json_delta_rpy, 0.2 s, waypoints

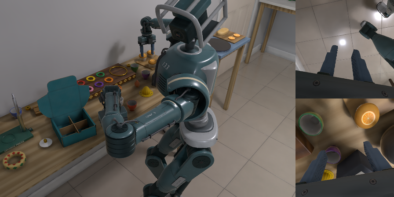R 219 -611 135, -7 13 -99, -81 -59 -2, 70. L 325 177 152, 0 2 -100, -90 -44 -1, 28. Base. Camera 167 1033 980, 2 -80 -59, -100 -5 4

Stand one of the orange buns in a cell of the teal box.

{"right": {"position": {"x": -18.3, "y": -42.3, "z": -16.1}, "rotation": {"roll": 1.4, "pitch": 2.1, "yaw": -3.5}}, "left": {"position": {"x": -0.4, "y": -0.2, "z": -0.6}}, "base": {"forward": 0.1, "left": 0.2, "turn_left": 0.0}}
